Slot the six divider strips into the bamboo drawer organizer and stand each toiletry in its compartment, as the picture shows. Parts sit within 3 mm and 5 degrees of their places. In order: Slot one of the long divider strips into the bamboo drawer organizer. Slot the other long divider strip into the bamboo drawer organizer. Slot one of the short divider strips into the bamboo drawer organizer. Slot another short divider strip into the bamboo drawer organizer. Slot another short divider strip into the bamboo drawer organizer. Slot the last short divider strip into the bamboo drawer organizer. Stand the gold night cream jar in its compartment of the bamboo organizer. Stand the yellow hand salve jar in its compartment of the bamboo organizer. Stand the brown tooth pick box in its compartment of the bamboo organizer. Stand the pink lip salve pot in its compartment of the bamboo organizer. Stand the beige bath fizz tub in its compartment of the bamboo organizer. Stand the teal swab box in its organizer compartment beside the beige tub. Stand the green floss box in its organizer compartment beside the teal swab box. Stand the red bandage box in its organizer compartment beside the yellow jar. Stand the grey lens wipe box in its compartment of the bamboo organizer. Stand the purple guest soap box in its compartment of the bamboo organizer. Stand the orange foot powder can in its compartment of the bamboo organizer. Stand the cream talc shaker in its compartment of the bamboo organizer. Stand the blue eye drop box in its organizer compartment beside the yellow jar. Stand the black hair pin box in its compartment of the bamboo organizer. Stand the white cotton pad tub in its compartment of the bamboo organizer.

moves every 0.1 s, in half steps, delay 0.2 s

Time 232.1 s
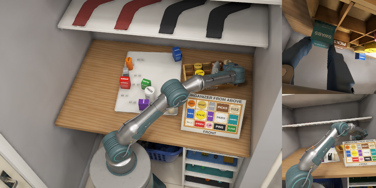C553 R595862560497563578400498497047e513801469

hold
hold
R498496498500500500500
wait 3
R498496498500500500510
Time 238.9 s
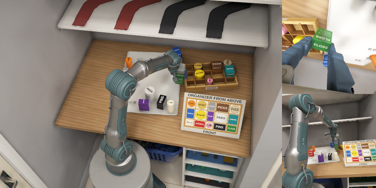C553 R524856544510592538403501525047e457761454

R631484483504490497500
R630490485504488497500
R628496488504488497500
R624500492502488498500
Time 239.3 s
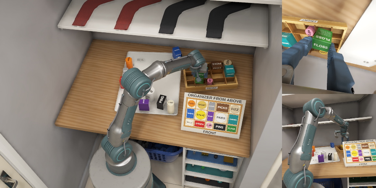C553 R552853541508591540401501517047e472767459

R619506498502486498500
R605510506500486498500
R589510512498488500500
R573508517496490500500
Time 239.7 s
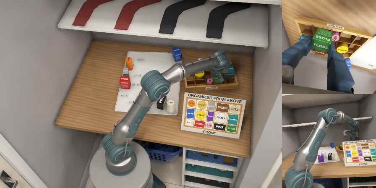C553 R578854540504591541400501506047e492779465

R558506519496492500500
R542508516496494500500
R522510508498496498500
R508510502498498498500
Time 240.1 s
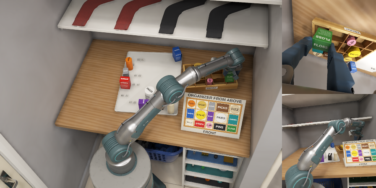C553 R593856543500592539400500499047e509796472

hold
R498498500500500500500
hold
hold
